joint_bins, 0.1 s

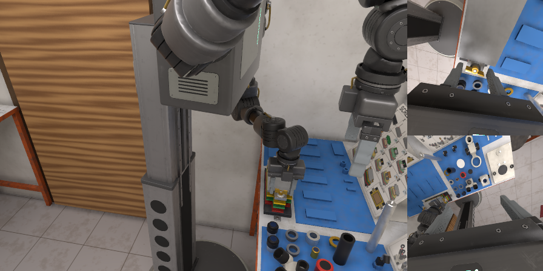R joints 133 34 -123 138 -60 19 -171, 380 -241 481, 0 0 -100, 0 -100 0, 110. L joints -2 8 -53 110 14 -103 142, 272 49 100, 0 0 -100, 98 21 0, 54. Torso joints 929. Base. Camera 267 -738 775, -28 80 -53, 94 34 1

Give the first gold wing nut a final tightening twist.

128 128 128 128 128 128 128 255 128 128 128 128 128 128 128 75 128 128 128 128
